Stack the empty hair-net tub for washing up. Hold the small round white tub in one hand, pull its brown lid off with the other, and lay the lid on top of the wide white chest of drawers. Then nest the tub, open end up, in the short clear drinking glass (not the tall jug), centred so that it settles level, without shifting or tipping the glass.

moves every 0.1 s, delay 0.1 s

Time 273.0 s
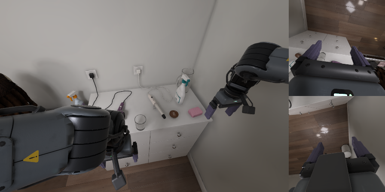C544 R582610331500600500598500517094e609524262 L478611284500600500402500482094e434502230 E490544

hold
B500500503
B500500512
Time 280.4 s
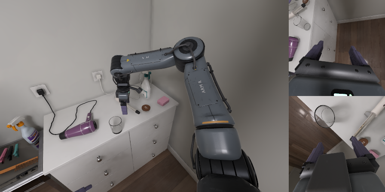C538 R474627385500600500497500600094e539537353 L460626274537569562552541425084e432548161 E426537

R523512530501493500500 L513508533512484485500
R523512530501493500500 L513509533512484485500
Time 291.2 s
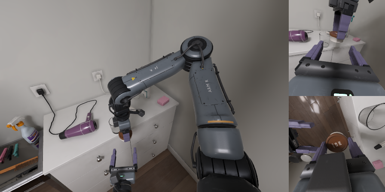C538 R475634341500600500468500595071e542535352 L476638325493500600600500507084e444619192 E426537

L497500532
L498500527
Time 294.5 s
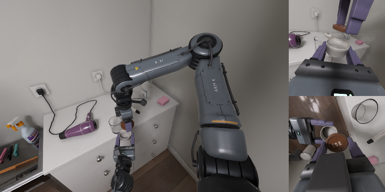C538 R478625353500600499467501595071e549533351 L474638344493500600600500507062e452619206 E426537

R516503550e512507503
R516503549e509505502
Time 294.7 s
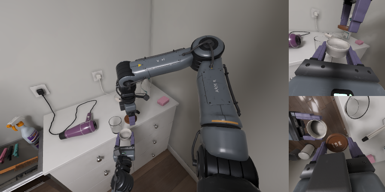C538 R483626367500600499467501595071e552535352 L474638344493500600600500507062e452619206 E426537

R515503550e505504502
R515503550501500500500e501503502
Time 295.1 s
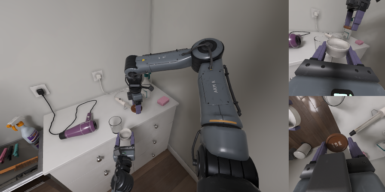C538 R489627386500600500467500595071e552537353 L474638344493500600600500507062e452619206 E426537

R515504550e489504503
R515504549e485505504
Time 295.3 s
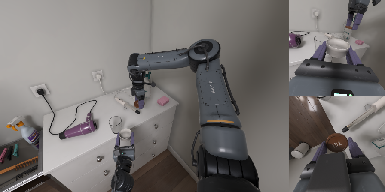C538 R493628400500600500467500595071e550538354 L474638344493500600600500507062e452619206 E426537

R515507549e481507504
R514517545
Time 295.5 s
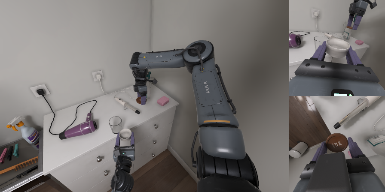C538 R496629408500600500467500595071e545539355 L474638344493500600600500507062e453619206 E426537

R512528539
R508539526
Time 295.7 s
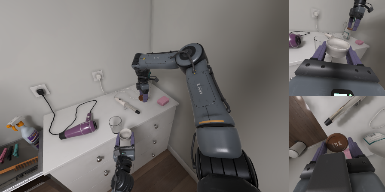C538 R498635417500600500467500595071e540544357 L474638344493500600600500507062e452619206 E426537

R504548514
R501552506
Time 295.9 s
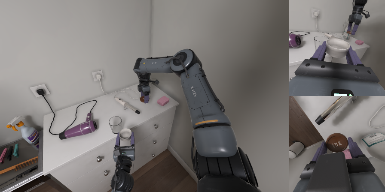C538 R500645421501600500467500595071e538550359 L474638344493500600600500507062e452619206 E426537

R499552501500500501500
R499544499
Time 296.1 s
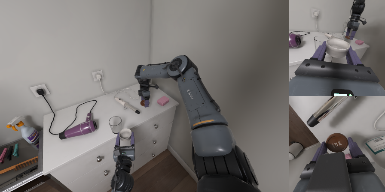C538 R500659421500600500467500594071e537556361 L474638344493500600600500507062e452619206 E426537

R499534499
R499523499
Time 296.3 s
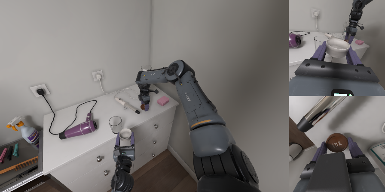C538 R500664421500600500467500594071e536560362 L474638344493500600600500507062e452619206 E426537

R500515500500500500516
R499508500
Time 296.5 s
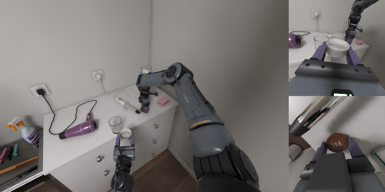C538 R500668421500600500467500594071e535562362 L474638344493500600600500507062e452619206 E426537

hold
hold
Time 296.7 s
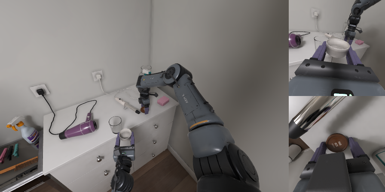C538 R499668421500600500467500594087e535562362 L474638344493500600600500507062e452619206 E426537

hold
hold
R500491500500500500460
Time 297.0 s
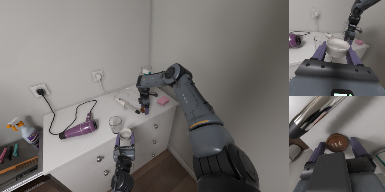C538 R499668421500600500467500594087e535562362 L474638344493500600600500507062e452619206 E426537

R500481499500500500460
R499467497500500500460
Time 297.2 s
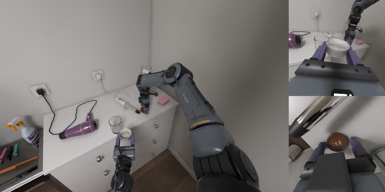C538 R499664421500600500467500594087e536560362 L474638344493500600600500507062e452619206 E426537

R497458491
R493461477
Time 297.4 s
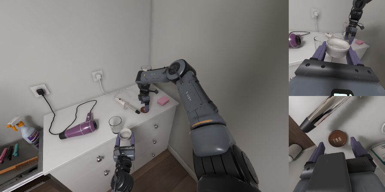C538 R499655419500600500467500594075e539555361 L474638344493500600600500507062e452619206 E426537

R489469462500500500460
R486477454500500500460
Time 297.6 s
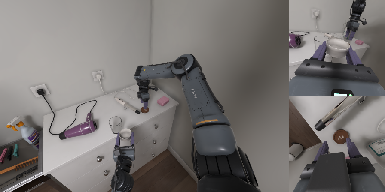C538 R496648411499600501467499594047e545550359 L474638344493500600600500507062e452619206 E426537

R485483451499501500472
R485485450e513487494
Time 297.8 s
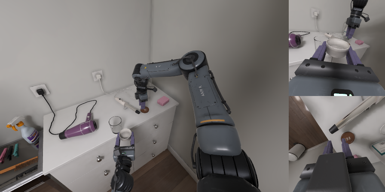C538 R492643398499600500468499595019e550547358 L474638344493500600600500507062e452619206 E426537

R484484450e509487494
R484484450
